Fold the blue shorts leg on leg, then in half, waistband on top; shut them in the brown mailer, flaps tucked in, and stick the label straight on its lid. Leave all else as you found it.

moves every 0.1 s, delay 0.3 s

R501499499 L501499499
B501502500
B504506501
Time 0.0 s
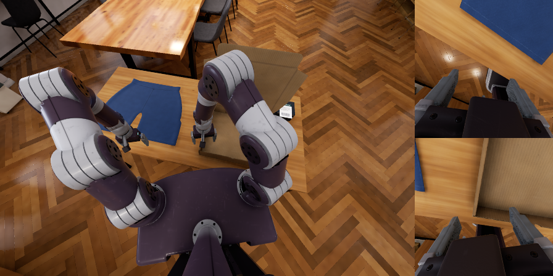C563 R496679337500600501599500513094e511556314 L406682333500600501599500513094e420561308

B508513501
B513520502
B517527502
B520532503
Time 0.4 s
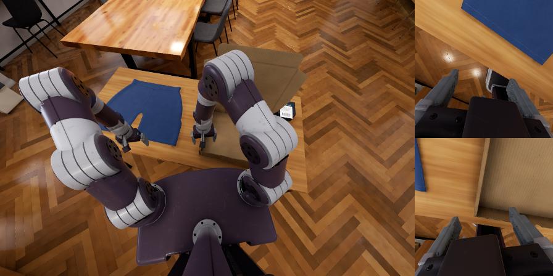C563 R495679337500600501599500513094e509556315 L405681333499600501599501513094e418561308

B524538503
B527543504
B530548505
B532551505
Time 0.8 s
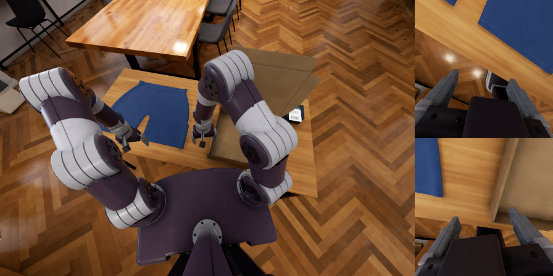C563 R495679337500600500599500513094e510556314 L405682333500600501599500513094e419561308

B534555505
B536557505
B537560506
B538561506
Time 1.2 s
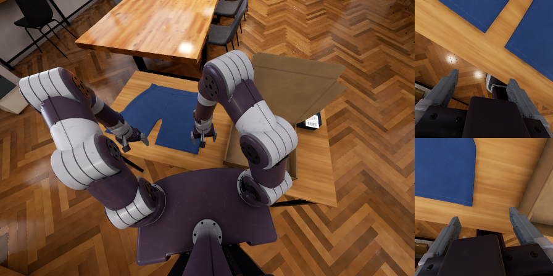C563 R495679337500600500599500513094e510556314 L405682333500600501599500513094e419561308

B539562506
B539562505
B539561505
B538560505
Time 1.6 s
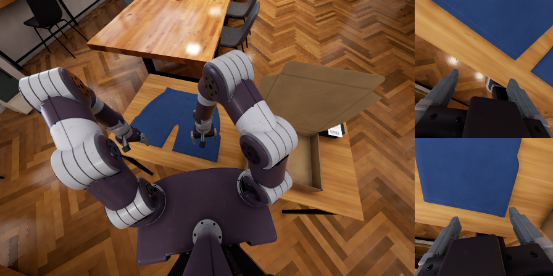C563 R496679337500600500599500513094e511556314 L406682333500600501599500513094e420561308

B536558506
B534555505
B533552505
B529547504
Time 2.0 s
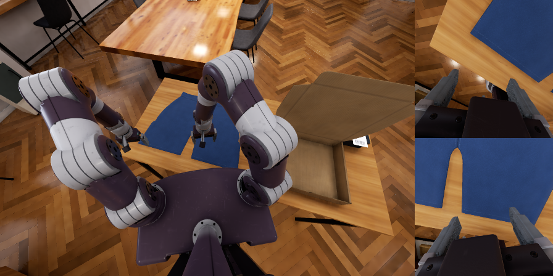C563 R496679336500600500599500513094e511556313 L406682333500600501599500513094e420561307

B527543504
B524538504
B520532503
B516525502
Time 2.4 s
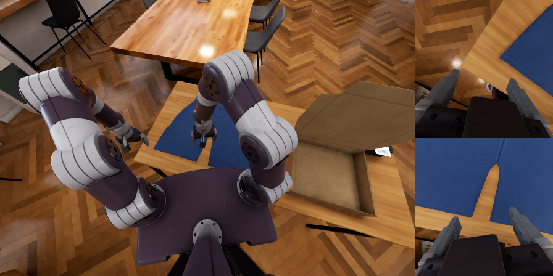C563 R496679336500600500599500513094e512556314 L406682333500600501599500513094e421560307

B512519502
B508513502
B503506501
hold
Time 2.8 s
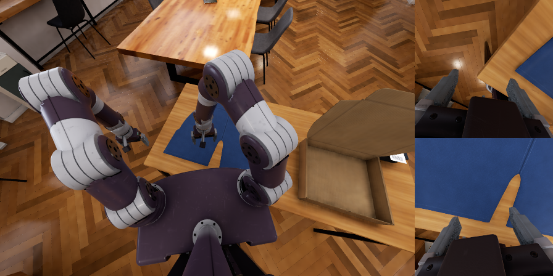C563 R496679336500600500599500513094e512556314 L406682333500600501599500513094e421560307

hold
hold
hold
hold
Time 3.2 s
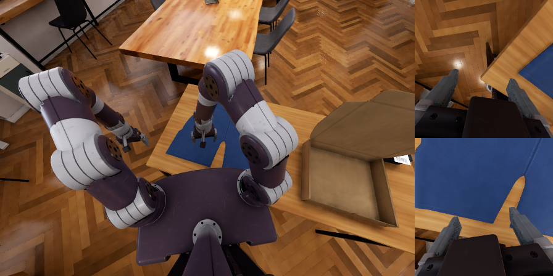C563 R496679336500600500599500513094e511556314 L406682333500600501599500513094e420560308

hold
hold
hold
R502500502 L503499499
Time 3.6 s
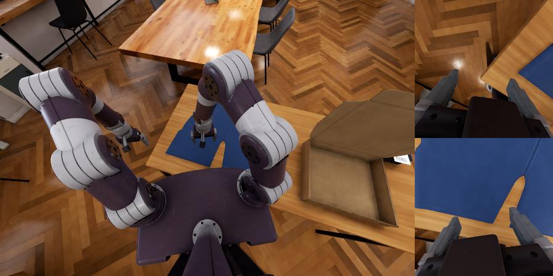C563 R496679337500600500599500513094e511556314 L406682333500600501599500513094e420561308

R502501507501501500496 L504500499500501500496
R502502513503501500500 L507502500500502500500
R503502519504502500496 L510503500500503500500
R504503525505502500500 L513503500500504500500
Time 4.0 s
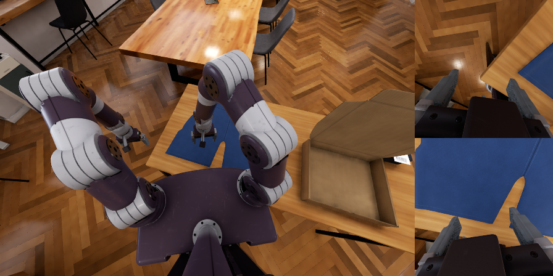C563 R496679338500600501599500512092e511557315 L406682333500600501599500513090e420561308

R505504530506503500500 L515503500500505500496
R506506535507503500500 L517505500500506500500
R506506538508504500496 L519506500500506500500
R506506543509504500500 L520506500500506500500
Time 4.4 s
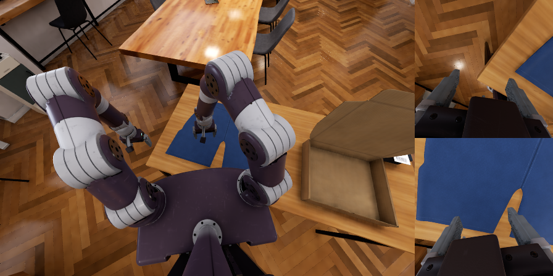C563 R497681347500600506599499510088e512559317 L410683333500600501600500508086e422561309

R507507545509504500500 L521506500500507500496
R508507547509504500500 L522506500500508500500
R507506548509504500496 L522507501500508500500
R507506549510505500500 L523507500500507499500
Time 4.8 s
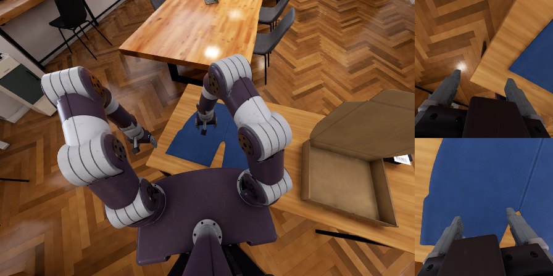C563 R499684363501599517600499504084e513564323 L418686334500600500600500499082e426563312

R507506549510505500500 L523507500500507499496
R507506547510504500500 L522507500500507500500
R506505546510504500496 L521507500500507500500
R506505544509504500500 L520506501500507500500
